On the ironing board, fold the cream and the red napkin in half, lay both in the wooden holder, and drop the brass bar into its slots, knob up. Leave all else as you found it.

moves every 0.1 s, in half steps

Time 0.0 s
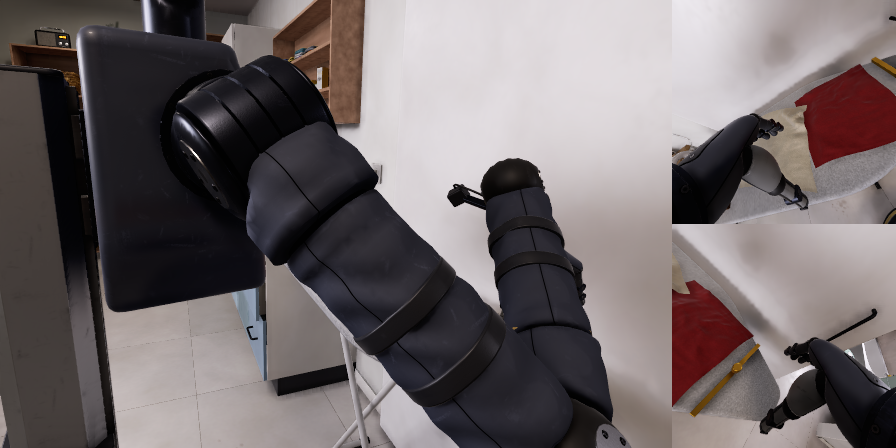C512 R579559392500600500586500552096t515488623i521606624m504606625r487607622l472604602e545553311 L522559461500600500415500448096t515512623i521394624m504394625r487393622l472396602e445532503

hold
B500500503
B500500510
B500500520
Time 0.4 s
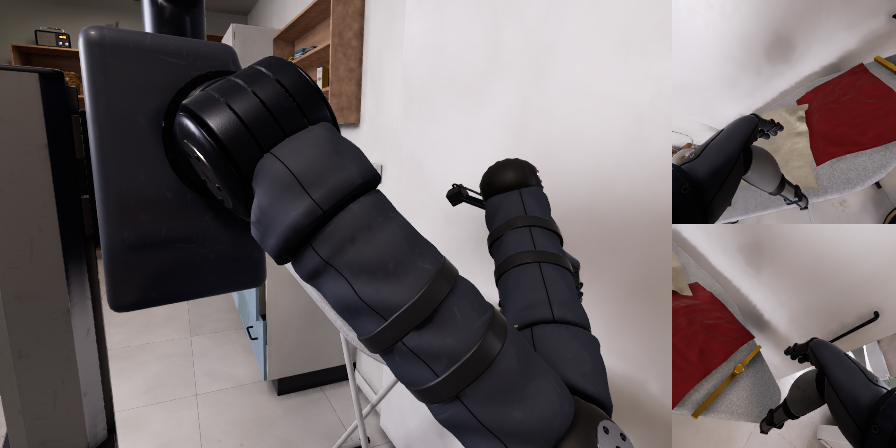C512 R579559394500600500585500553096t515488623i521606624m504606625r487607622l472604602e546553313 L521559462500600500415500447096t515512623i521394624m504394625r487393622l472396602e443532503

L498500501 B500500529
R498500504 B500500538
B500500547
L498500501 B500500555
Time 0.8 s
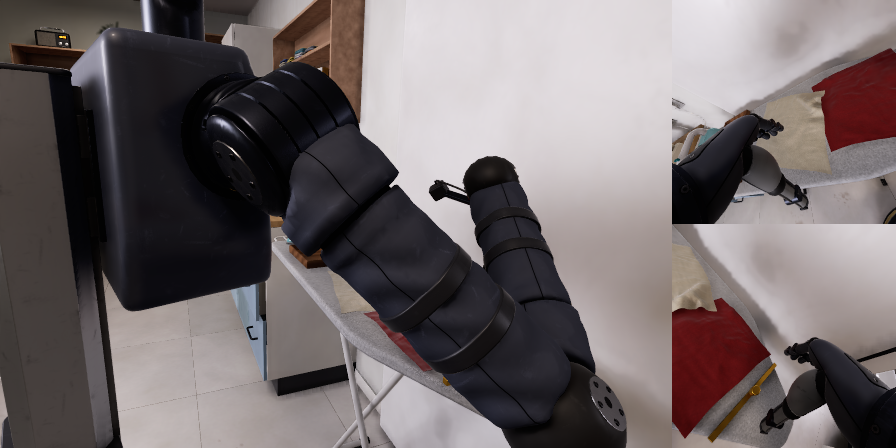C512 R575559412500600500577500564096t515488623i521606624m504606625r487607622l472604602e552553325 L508559471500600500423500436096t515512623i521394624m504394625r487393622l472396602e429532502

B500500561
R498498501 L498500501 B500500567
B500500572
L498500501 B500500576
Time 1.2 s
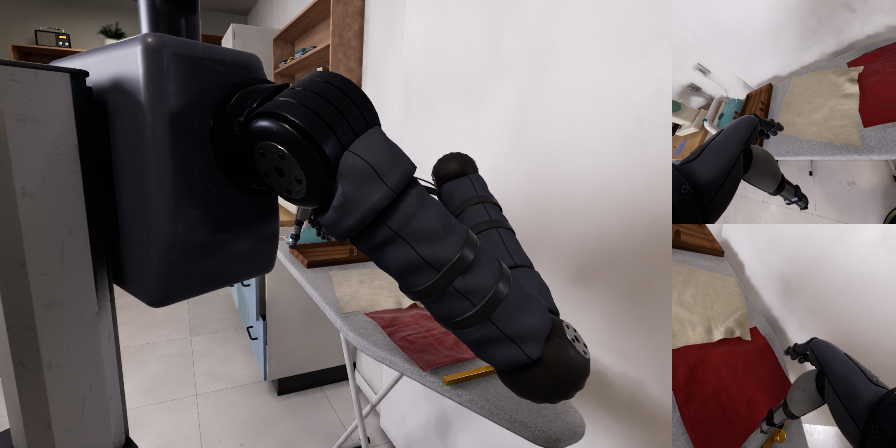C512 R566559435500600500564500577096t515488623i521606624m504606625r487607622l472604602e560553348 L489559482500600500436500423096t515512623i521394624m504394625r487393622l472396602e402532497

R498500501 B500500578
B500500579
B500500580
L499498498 B500500579
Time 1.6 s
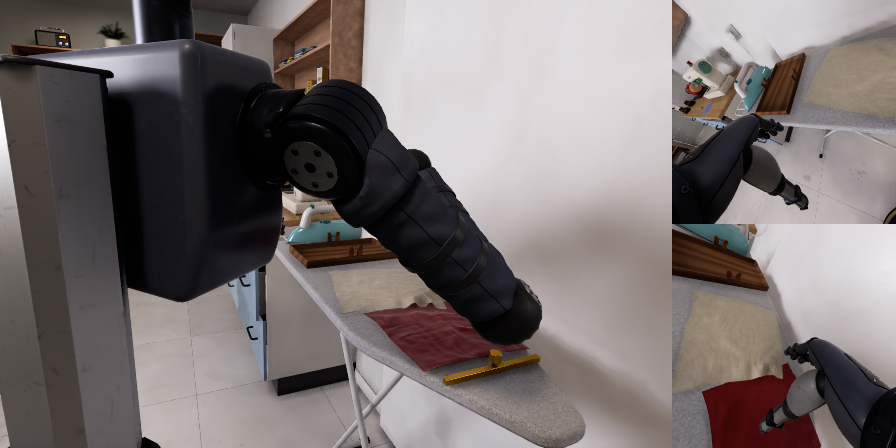C512 R544559466500600500541500591096t515488623i521606624m504606625r487607622l472604602e562553376 L458559490500600500459500409096t515512623i521394624m504394625r487393622l472396602e374532483

B500500577
B500500573
B500500569
R502500499 B500500563
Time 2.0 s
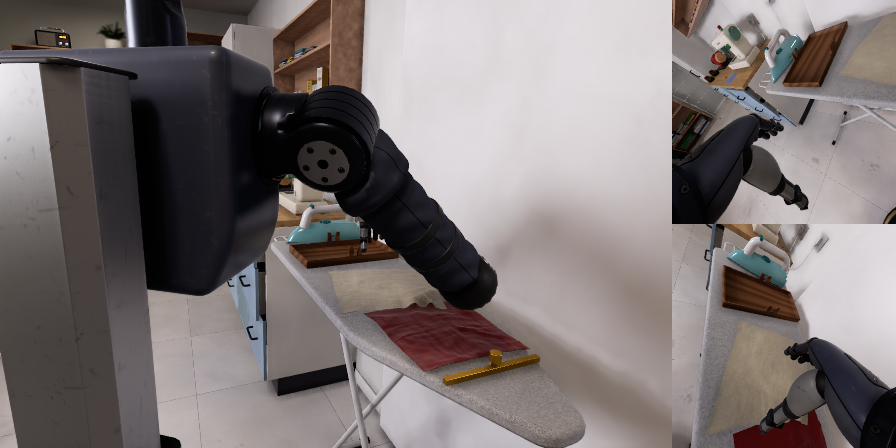C512 R524559484500600500523500597096t515488623i521606624m504606625r487607622l472604602e558553403 L434559490500600500477500403096t515512623i521394624m504394625r487393622l472396602e351532464

B500500557
L502500499 B500500549
R502500499 B500500541
B500500532
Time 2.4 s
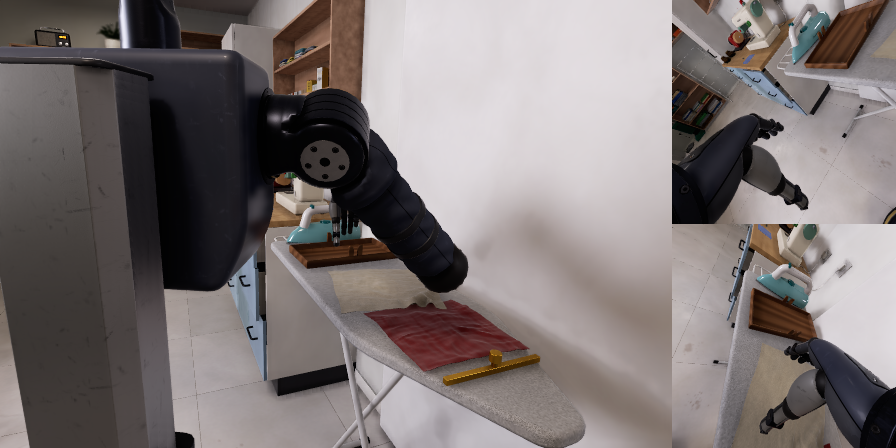C512 R506559495500600500507500600096t515488623i521606624m504606625r487607622l472604602e552553420 L416559487500600500493500400096t515512623i521394624m504394625r487393622l472396602e338532449

L503500501 B500500523
R503500498 B500500514
L503500501 B501500505
B508500500
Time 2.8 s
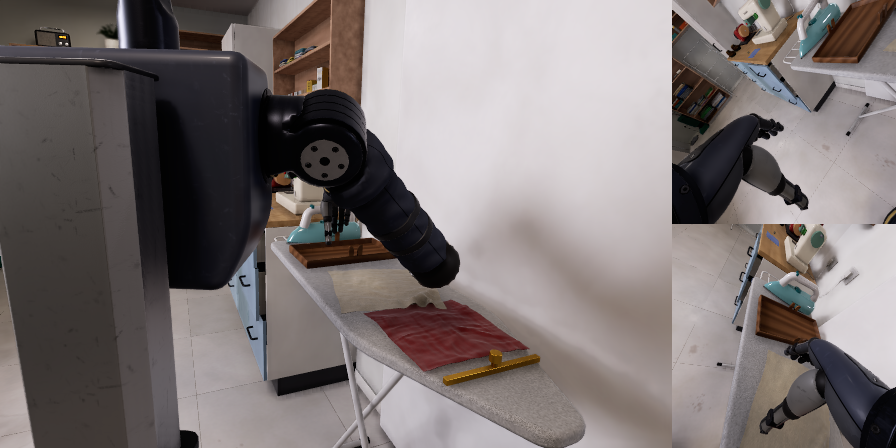C512 R500559497500600500503500600096t515488623i521606624m504606625r487607622l472604602e550553425 L411559486500600500498500400096t515512623i521394624m504394625r487393622l472396602e334532444

B520500499
B532500499
B542500500
B551500500
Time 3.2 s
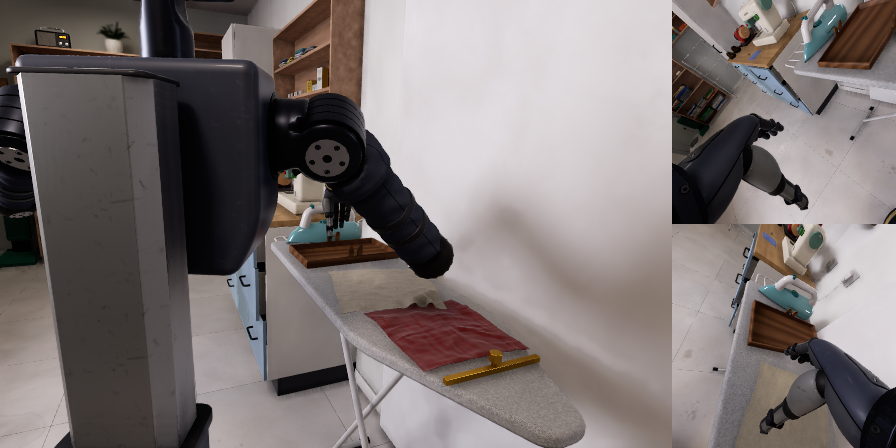C512 R501559513500600500503500600096t515488623i521606624m504606625r487607622l472604602e551553438 L412559502500600500498500400096t515512623i521394624m504394625r487393622l472396602e335532457

B558500500
B562500500
B563500500
B563500500
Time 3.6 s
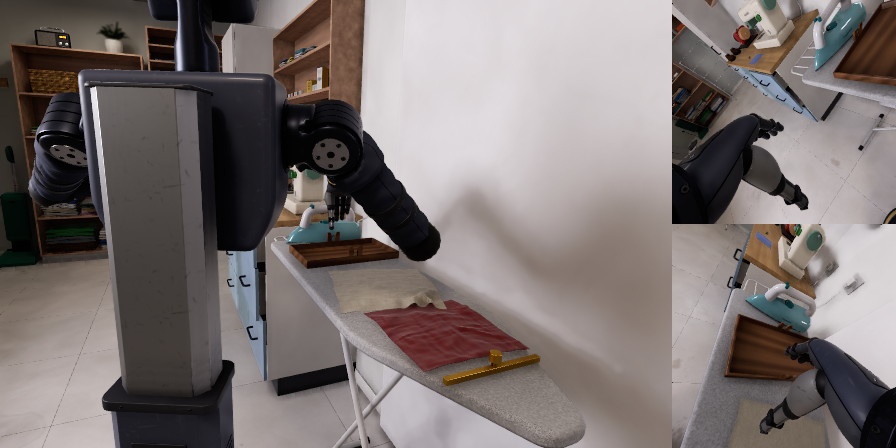C512 R502559540500600500503500600096t515488623i521606624m504606625r487607622l472604602e551553464 L413559529500600500498500400096t515512623i521394624m504394625r487393622l472396602e335532484

B560500500
B555500500
B547500500
B538500500
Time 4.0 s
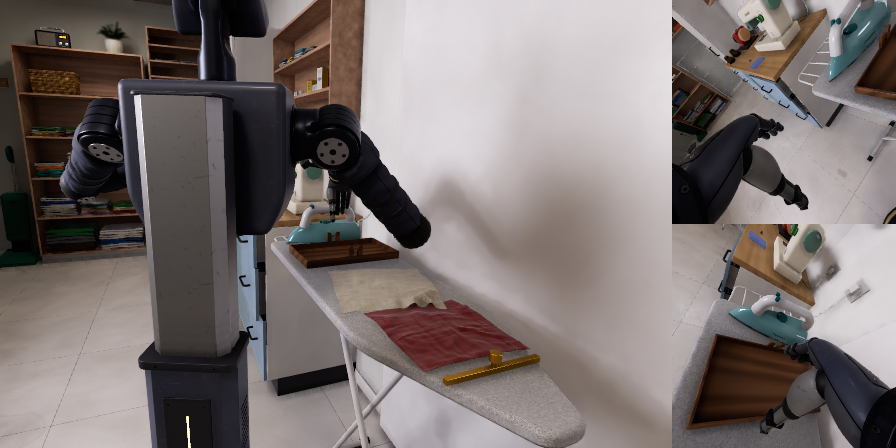C512 R502560564500600500503500600096t515488623i521606624m504606625r487607622l472604602e552553489 L413559553500600499498499400096t515512623i521394624m504394625r487393622l472396602e336532508

B527500500
B515500500
B504500498
B500500492
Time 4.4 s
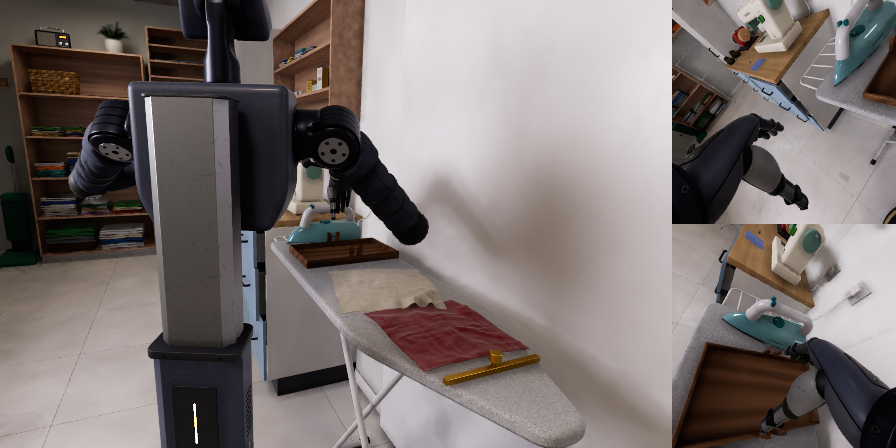C512 R503560569500600500503500600096t515488623i521606624m504606625r487607622l472604602e552553497 L414559558500600500497500400096t515512623i521394624m504394625r487393622l472396602e336532516

B500500481
B501500470
R505502504 L503502505 B502500460
L504500502 B503500452
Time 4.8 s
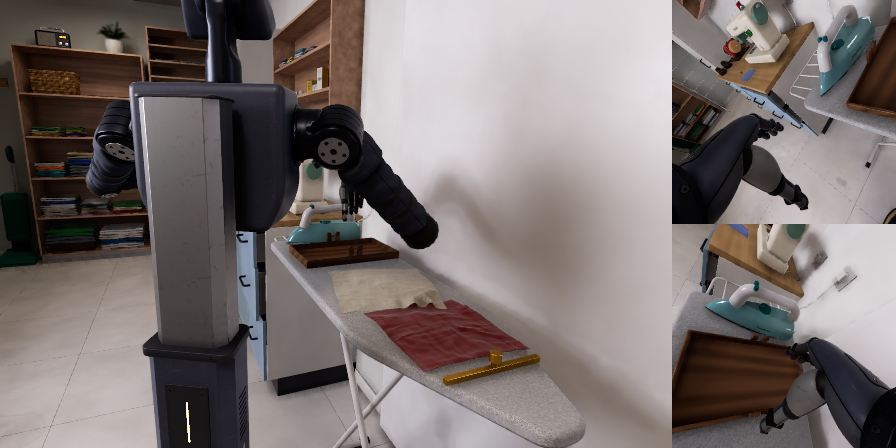C512 R513559564500600500511500599096t515488623i521606624m504606625r487607622l472604602e556553488 L423559560500600500489500401096t515512623i521394624m504394625r487393622l472396602e343532525

B503500444
B503500437
R501500497 L502500499 B503500431
L503500501 B504500426
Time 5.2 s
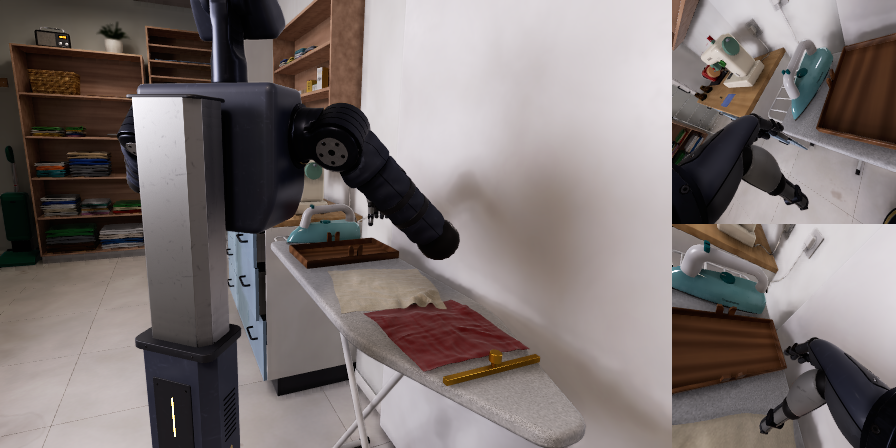C512 R538559548500600500532500595096t515488623i521606624m504606625r487607622l472604602e563553467 L449559564500600500468500405096t515512623i521394624m504394625r487393622l472396602e360532544

R502500499 B504500423
B504500421
B504500421
B504500422
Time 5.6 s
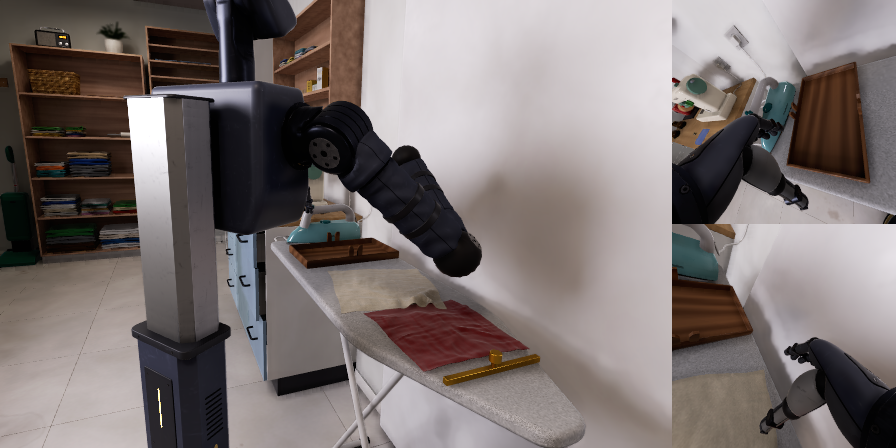C512 R560559525500600500554500584096t515488623i521606624m504606625r487607622l472604602e565553440 L478559561500600500446500416096t515512623i521394624m504394625r487393622l472396602e387532564

B504500425
B504500428
B504500433
B503500440
